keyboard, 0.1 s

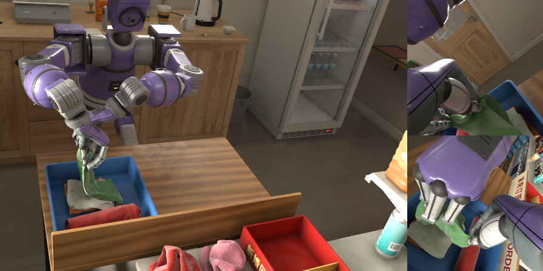R -217 737 984, -16 97 -16, 90 22 38, 0, tips 15 40 125, 19 53 126, 4 49 126, -13 47 122. L -249 737 1068, -16 97 -18, 90 22 37, 0, tips 12 -37 125, 17 -50 125, 4 -52 126, -12 -47 122. Base. Camera 927, 8 52 85, 99 -16 0

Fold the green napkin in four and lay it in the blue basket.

R> a3 f5 s1 L> a3 f5 s2
